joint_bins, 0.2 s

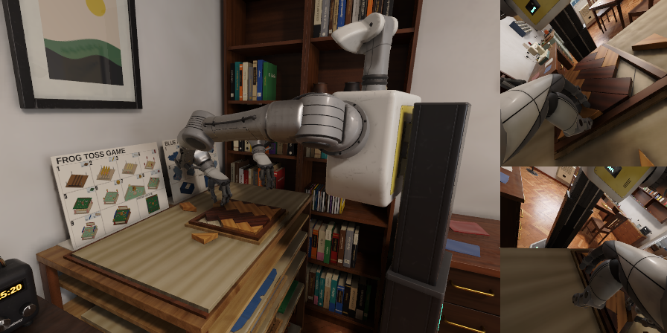R joints 85 51 -105 82 -40 75 58, 531 -157 105, -3 2 -100, -86 51 4, 53, tips 13 16 134, 26 86 135, 7 86 135, -11 44 71. L joints 85 23 -111 44 -36 91 38, 617 61 57, -3 -1 -100, 97 25 -3, 19, tips 16 -33 134, 26 -69 135, 6 -68 135, -11 -47 60. Torso joints 775. Base. Camera -177 790 449, 63 -74 -22, -76 -65 1

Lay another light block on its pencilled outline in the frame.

128 128 128 128 128 128 128 132 128 128 128 128 128 128 128 128 128 128 128 128 128 129 128 131 128 126 130 10 127 128 128 128 128 128 128 128 128 128 128 128 128 128 128 128
